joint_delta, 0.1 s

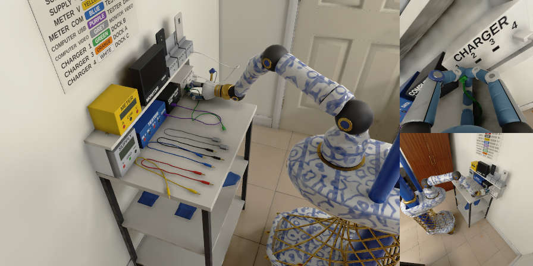R joints 26 70 -3 79 149 57 -4, 769 -259 861, 99 -3 -13, -13 -38 -92, 0, tips 0 -9 145, 4 2 143, -7 8 144. Torso joints 513. Base. Camera 180 912 1749, 31 -67 -67, -92 -38 -4

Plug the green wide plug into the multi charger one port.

R498509501484501493501507t500517490i482490486m517485487 B500500500
